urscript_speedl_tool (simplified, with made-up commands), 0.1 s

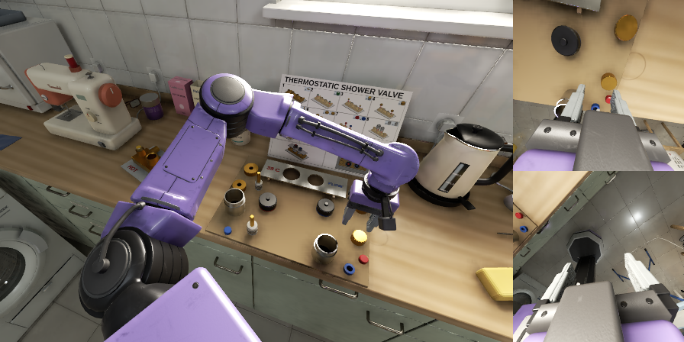R 382 337 -48, 0 100 0, 68 0 -73, 94. L 260 513 318, -2 100 0, 94 2 -34, 49. Base. Head 47 46. Camera 604, 0 72 70, 100 0 0

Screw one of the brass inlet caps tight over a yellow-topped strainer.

right: speedl(in_tool([0.000, 0.000, 0.000, 0.00, 0.00, 0.00]), a=5)
right: rq_move(0)
left: speedl(in_tool([-0.003, 0.025, 0.055, 0.00, 0.00, 0.00]), a=5)
left: rq_move(121)
set_base([0.000, 0.000, 0.00])
set_head([0.00, 0.00])
